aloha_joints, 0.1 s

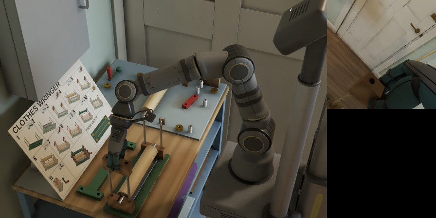R joints -3 12 23 99 36 57 -81, 402 267 221, 0 2 -100, 1 100 2, 17, tips 12 23 104, 18 53 105, 4 53 105. Torso joints 429. Base. Camera -86 1102 1249, 29 -70 -65, -93 -38 -1
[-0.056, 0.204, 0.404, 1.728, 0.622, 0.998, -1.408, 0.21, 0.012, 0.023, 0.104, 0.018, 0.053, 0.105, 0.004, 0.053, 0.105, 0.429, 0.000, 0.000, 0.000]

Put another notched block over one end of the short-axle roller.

[-0.057, 0.212, 0.406, 1.743, 0.627, 0.979, -1.421, 0.03, 0.012, 0.036, 0.101, 0.017, 0.046, 0.103, 0.004, 0.046, 0.102, 0.429, 0.000, 0.000, 0.000]
